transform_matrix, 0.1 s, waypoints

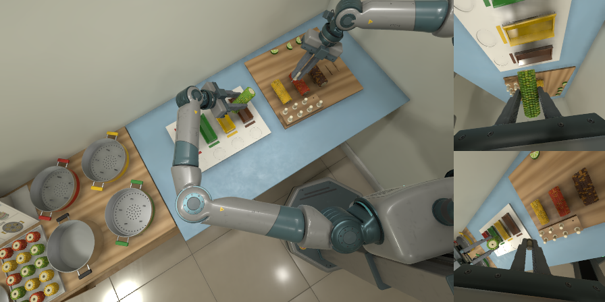R 626 157 246, -8 43 -90, -47 -81 -35, 14. L 619 383 182, 12 -70 -71, 98 17 0, 45. Base. Camera 187 499 1086, 26 -1 -96, -27 -96 -7
right matrix: 0.881 -0.467 -0.078 0.626 -0.394 -0.814 0.427 0.157 -0.263 -0.345 -0.901 0.246; gripper: 0.014
left matrix: -0.124 0.985 0.123 0.619 0.696 0.175 -0.697 0.383 -0.707 -0.001 -0.707 0.182; gripper: 0.045
base: 0.000 0.000 0.000

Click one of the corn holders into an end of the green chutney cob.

right matrix: 0.873 -0.478 -0.099 0.635 -0.343 -0.745 0.572 0.200 -0.347 -0.466 -0.814 0.279; gripper: 0.000
left matrix: -0.118 0.986 0.120 0.618 0.697 0.169 -0.697 0.384 -0.707 0.001 -0.707 0.182; gripper: 0.033
